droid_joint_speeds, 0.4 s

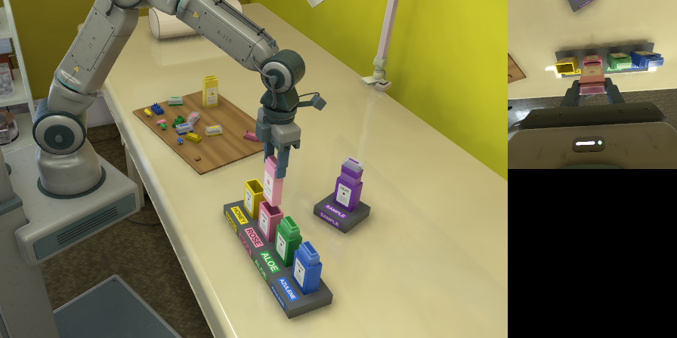R joints 32 27 -36 94 17 65 -52, 324 -438 233, 0 0 -100, -35 -94 0, 47. Torso joints 514. Base. Camera -377 -1025 886, 59 55 -59, 70 -71 4

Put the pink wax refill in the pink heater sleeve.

[0.03, 0.06, 0.03, 0.06, 0.04, -0.11, -0.03, 0.60, 0.000, 0.000, 0.000, 0.000]
